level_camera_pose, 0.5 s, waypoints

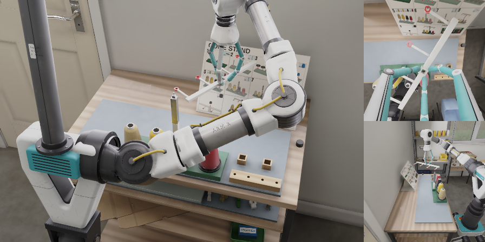R 104 809 1079, 0 100 0, 65 0 -76, 23, tips 0 -18 199, 15 9 200, -15 9 200. Base. Camera 1103, -3 68 74, 100 4 0
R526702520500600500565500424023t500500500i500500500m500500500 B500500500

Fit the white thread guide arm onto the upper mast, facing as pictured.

R510693517500600500600500498009t500515495i482488493m517489493
